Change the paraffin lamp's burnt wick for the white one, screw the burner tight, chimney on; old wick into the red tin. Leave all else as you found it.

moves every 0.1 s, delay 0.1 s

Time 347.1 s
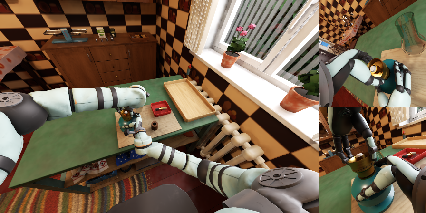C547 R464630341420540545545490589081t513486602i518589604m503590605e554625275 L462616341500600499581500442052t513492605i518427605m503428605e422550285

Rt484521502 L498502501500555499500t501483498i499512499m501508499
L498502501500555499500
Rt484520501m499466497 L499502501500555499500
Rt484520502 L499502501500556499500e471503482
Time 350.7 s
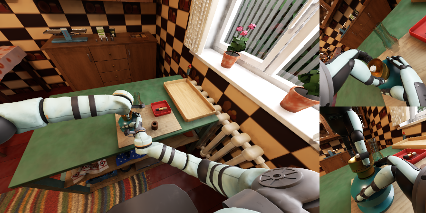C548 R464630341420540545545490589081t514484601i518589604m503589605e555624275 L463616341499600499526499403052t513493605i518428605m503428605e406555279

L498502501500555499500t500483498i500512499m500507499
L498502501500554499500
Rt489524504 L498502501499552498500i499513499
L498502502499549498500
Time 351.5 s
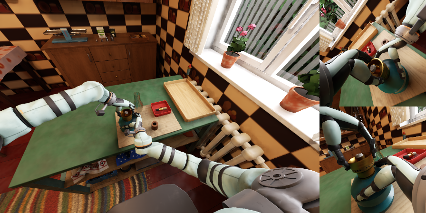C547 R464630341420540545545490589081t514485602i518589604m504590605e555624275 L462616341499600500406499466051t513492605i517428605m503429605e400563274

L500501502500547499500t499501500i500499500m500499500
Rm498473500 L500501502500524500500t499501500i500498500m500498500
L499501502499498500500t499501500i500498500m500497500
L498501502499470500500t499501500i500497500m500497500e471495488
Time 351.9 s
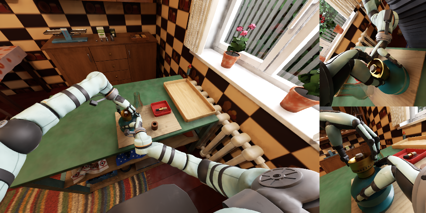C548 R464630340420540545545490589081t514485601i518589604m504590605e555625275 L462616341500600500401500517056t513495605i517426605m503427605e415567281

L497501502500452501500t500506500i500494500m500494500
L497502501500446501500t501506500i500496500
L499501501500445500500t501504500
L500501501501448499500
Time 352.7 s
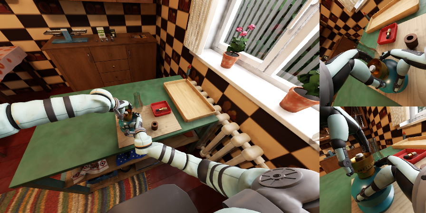C547 R464630341420540545545490589081t514485602i518589604m503590605e555624275 L463617341500600498473498404067t513501605i517421605m503421605e398554274

Rt488524504 L498500503501444501500
L499501503501445501500
L499501502500445502500t500498500i500502500m500503500e550489524
L499500502499445502500t500496500i500505500m500505500
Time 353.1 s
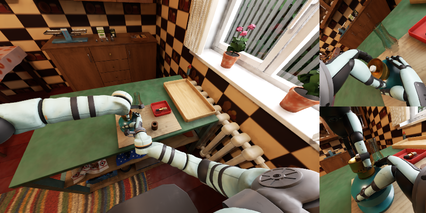C547 R464630341420540545545490589081t514485602i518589604m503590605e555624275 L462617341502600500562499422067t513501605i517422605m503421605e415553283

Rt488525504m498473499 L499500502500448502500t500496500
L499500501500468502500t500496500i500505500m500505500
L498500501499489501500t500496500i500505500m500505500
Rm498474499 L498501501t500496500i500505500m500505500
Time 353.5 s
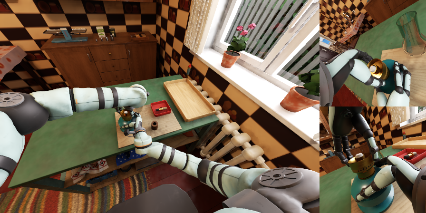C548 R464630340420540545545490589081t514485602i518589604m503590605e554624275 L462616341500600500592500461056t513496605i518427605m503427605e427550287

Rt488526504 Lt500496500i500499500m500505500
L499501501500500500500t500498500i500502500m500501500
Lt500492500i500507500m500503500
L498502501500512500500t500485499i500512499m501505499
Rt488527504 L499502501499535500500t501480498i500514499m501508499
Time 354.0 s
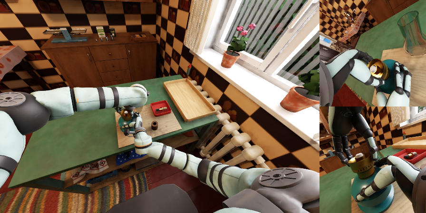C548 R464630340420540545545490589081t514485602i518589604m503590605e555624275 L462616341500600500592500461054t513494605i518428605m503428606e428550287

L499502501499550499500
L498502501500555499500t501479497i499516498m500509498
Rt488527504 L499502501500555499500e461508481
Rm498473500 L499502501500555499500
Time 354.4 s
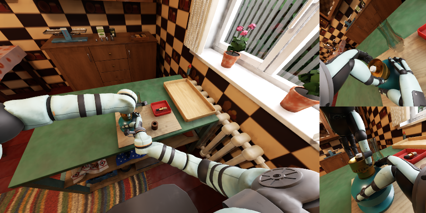C548 R464630340420540545545490589081t514485602i518589604m503590605e555624275 L463616341500600500549500413051t513493605i518429605m503429605e411554281

Rt488528504 L499502501500555499500
L499502500499554499500
L498502500499553499500
L498502501499551498500
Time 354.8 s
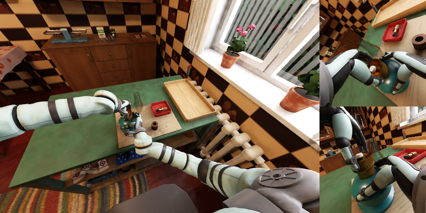C547 R464630341420540545545490589081t514485602i518589604m503590605e555625275 L463617341499600499470499405051t513492604i518429605m503429605e398556274

L498502502499549498500e505521501
Rt488529504 L498501502499551499500
L498501502500554499500t501486499i500511499m501507499
L499502502500555499500t500496500i500503500m500502500
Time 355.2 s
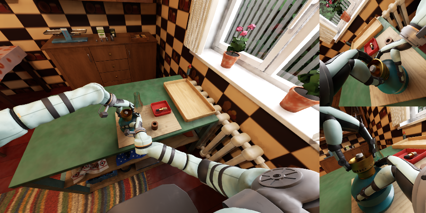C547 R464630340420540545545490589081t514485602i518589604m503590605e555625275 L463616341499600499412499453051t513492604i518429605m503429605e399564273

L499501501500550499500t500501500i500499500m500499500
Rt488529504 L499501502500530499500i500498500m500498500
L498501503499504500500t500501500i500497500m500497500
Rt488530504 L498501503499475502500t498501500i500497500m500497500
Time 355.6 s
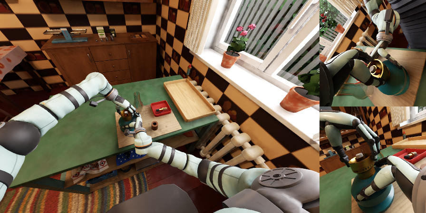C548 R464630340420540545545490589081t514485602i518589604m503590605e555625275 L463617340501600500402501518055t514496604i518428605m503428605e414568280

L498502502500454502500t498505500i500494500m500494500
L497502501500446501500t499505500
Rt488530504 L497502501500445500500e471474487
Rt488530504m499472500 L499501502501447499500
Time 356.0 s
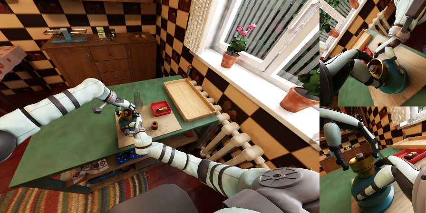C547 R464630340420540545544490589081t514486602i518589604m503591605e555625275 L462617341498600499407498463065t512500604i518422605m503422605e401566274

L500501501501449499500t501500500m501499500
Rt488531504 L500501501500449499500
L499500502501448499500
Rt488532504m498471500 L498500503502446500500
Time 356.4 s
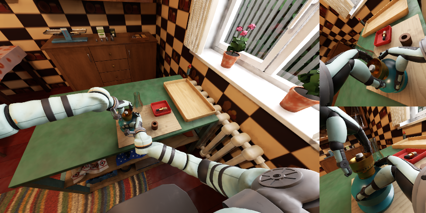C547 R464630340420540545544490589081t514486602i518589604m504591605e555625275 L463617340499600498461498408067t513501604i518421605m504421605e398555273

Rt488533504 L499500503501445501500
Rm498471499 L499500503501445501500
L499501502500445501500t500498500i500502500m500502500
L499501502500445501500t500494500i500506500m500505500
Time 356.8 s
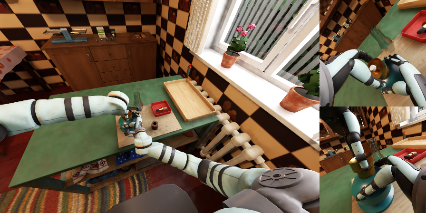C547 R464630340420540544544490589081t514486602i518589604m504591605e555625275 L462616341501600499541499409067t513501604i518421605m504421605e409554280

Rm498470499 L499501502500446502500m500505500e556486518
Rt487532503 L499500502500464502500t500495500i500505500m500505500
Lt500495500i500506500m500505500
L498501502500511500500t500495500i500501500m500505500
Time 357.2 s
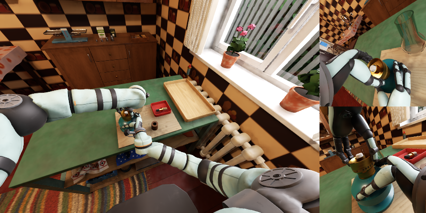C547 R464630340420540544544490589081t514486602i518589604m504591605e554625275 L462617341500600500591500459056t513495604i518426605m504427605e427551287

L498502501500530500500t500498500i500501500m499500500
Rm498469499 L498501501500538500500t499490500i500507500m500502500
Rt488533503 L499501502500540500500t499483499i500513500m500505500
L499502502500541499500t500479497i500516499m501507499
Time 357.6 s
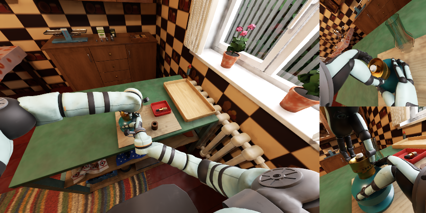C547 R464630340420540544544490589081t514487602i518589604m504591605e555625275 L462616341500600500571500430053t514493604i518427605m503428605e418552284

Rm498469498 L499502502500540499500
L499502502500533499500t499480497i500517498m501507499
L499502502499525499500t497480497
Rm498468498 L499502502499521500500t494480497m501508499
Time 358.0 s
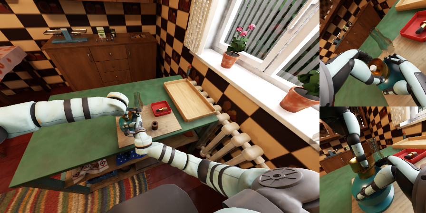C547 R464630341420540545545490589081t514487602i518589604m503591605e555625275 L463617341500600500523500403051t517491605i517428605m503428605e405556278

L498502501500519500500
L498501501500513499500t489480497i501515499m502507499
Lt486480497
Lt484480497i502516499
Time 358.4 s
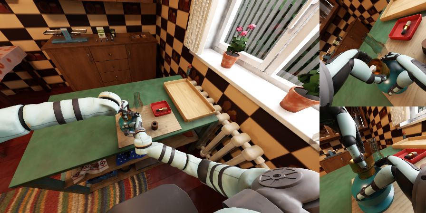C547 R464630340420540545545490589081t514487602i518589604m503591605e555625275 L463617341500600500498500400050t522491604i516428605m502429605e401557275

L499502501t483480496
Rm499468498
hold
L499502501499503500500
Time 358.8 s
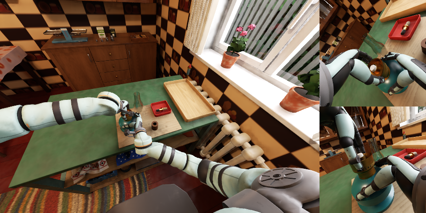C547 R464630340420540545545490589081t514487602i518589604m503591605e555625275 L462617341500600500498500400051t515492605i516428605m503429605e401557275

Rm499467498 L499501501499509500500
L500501501500515500500e497496499
L500502501500513499500
Rt487533503
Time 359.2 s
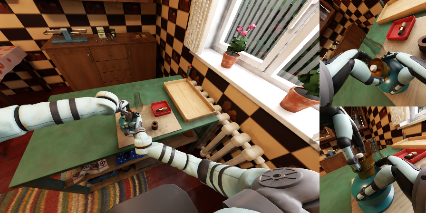C548 R464630340420540545545490589081t514486602i518589604m504590605e555625275 L463616341500600501485500401051t514491605i517428605m503428605e399556274

L498501502499503500500t490480496i502516499
hold
hold
Lt495488499i500509500m501505500
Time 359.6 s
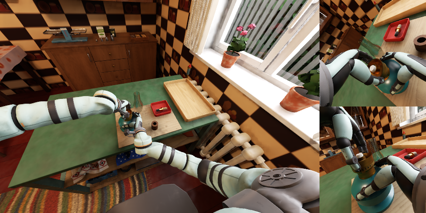C548 R464630340420540545545490589081t514486602i518589604m504590605e555625275 L463616341500600500483500401051t514492604i518428606m503428605e399556274

Lt499498500i499501500m500501500
Rm498466498 Lt500501500i499499500m500499500
L498502501t499501500i500498500m500498500
Lt499502500i500498500m500498500
Lt499502500i500498500m500497500
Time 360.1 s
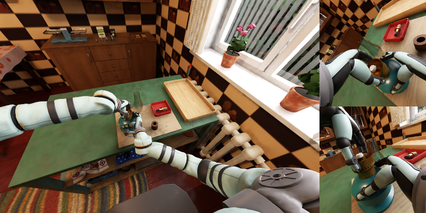C548 R464630340420540545545490589081t514486602i518589604m503590605e555625275 L463616341500600500482500402056t514494605i518425606m503426605e399556274

Rm499466498 Lt499508500i500493500m500493500
Lt499507500m501494500
Lt499505500i500497500m501497500
Rt486533503 Li500501500
hold
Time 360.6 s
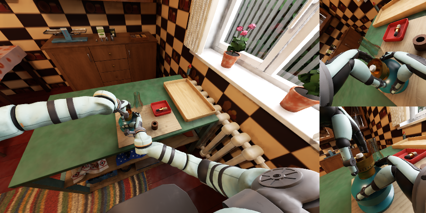C548 R464630340420540545545490589081t514486602i518589604m503590605e555625275 L463616341500600500482500402069t513502605i518421606m504420606e399556274

hold
L499498502
L498490502
Rt486534503 L498481502500500499500
L498473503500499498500
L497474505501496496500t500496500i500503500m500504500
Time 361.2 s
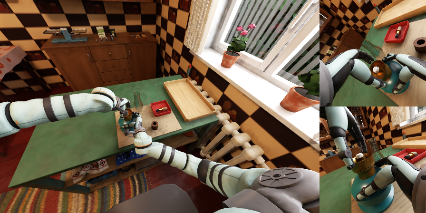C548 R464630340420540545545490589081t514486602i518589604m503590605e555625275 L463611341501600500482500402069t513502605i518421606m504420606e398553274

Rt487535503 L497484508502492492500
L497494511503489489500t499496500i500503500m500505500
L497500512503488488500t499496500i500503500
L497502512504488488500i500502500m500501500
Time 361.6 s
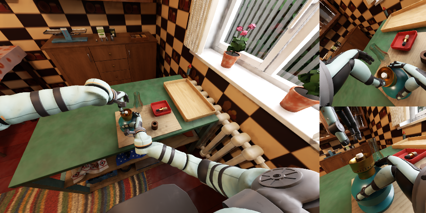C548 R464630340420540545545490589081t514486602i518589604m503590605e555625275 L463603343511599504493505400061t513498605i518423606m504424606e396551273

L497502512504488488500t500501500i500499500m500501500
Rt487536503 L497501511504487487500t500499500i500501500
L497501511504487487500t501491500i500505500m500504499
L497501511504488488500t501484499i500510500m500506499
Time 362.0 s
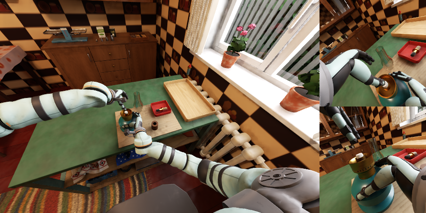C548 R464630340420540545545490589081t514486602i518589604m503590605e555625275 L463603348528595513513510401058t512496605i518425606m504426606e395556271

L497502511503488488500t500501500i500500499m500499500
L497502511503488488500i500497500
L497502511504487488500i500495500e505512501
L498502512504487488500m500499500
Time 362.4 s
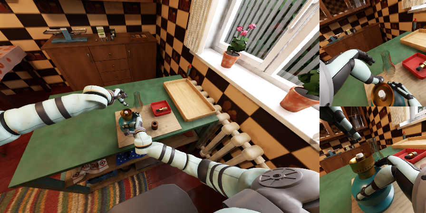C548 R464630340420540545545490589081t514487602i518589604m503590605e555624275 L462603353543587526535510407053t513493605i518427605m504427605e395564270

L498503511504488488500
Rt487536503 L498503511504488488500
L497502511504487488500
L497502511504488488500
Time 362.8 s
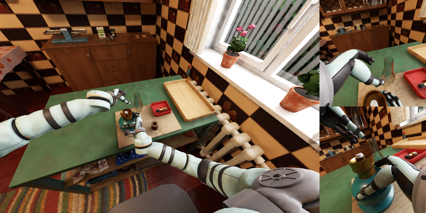C547 R464630340420540545545490589081t514487602i518589604m503590605e555625275 L462603358551576539554507416056t513495605i518426606m504426605e397571270

L499502510503489489500
L498502509503490491500
L498503507502493493500
L499502505501496495500
